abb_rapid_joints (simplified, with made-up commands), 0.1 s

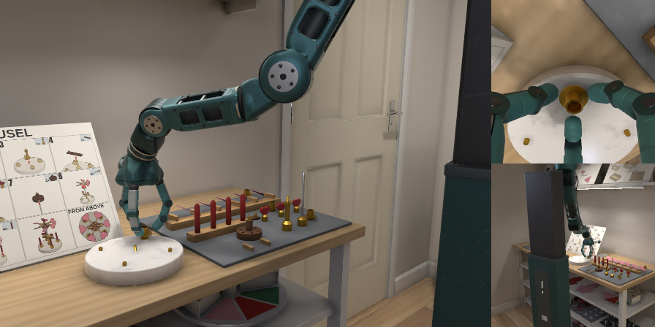R joints -23 21 59 -18 -46 -149, 513 158 859, -5 0 -100, -100 -1 5, 35, tips 0 -26 152, 22 13 152, -22 13 153. Torso joints 845. Base. Camera -190 739 1162, 59 -79 -18, -80 -60 0
MoveAbsJ [-22.8,20.7,59.5,-18.2,-46.5,-149.2], v10, fine, tool0;
g_MoveTo 34.6;
Set_thumb [0.0,-25.8,152.1];
Set_index [22.3,12.9,152.2];
Set_middle [-21.8,12.6,152.6];
Set_torso [845.1];
Set_base [0.0,0.0,0.0];

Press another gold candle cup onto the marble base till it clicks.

MoveAbsJ [-22.8,20.6,59.5,-18.2,-46.5,-149.2], v10, fine, tool0;
g_MoveTo 34.8;
Set_thumb [0.0,-25.9,152.1];
Set_index [22.1,13.1,152.1];
Set_middle [-22.1,12.7,152.5];
Set_base [0.1,0.0,0.0];
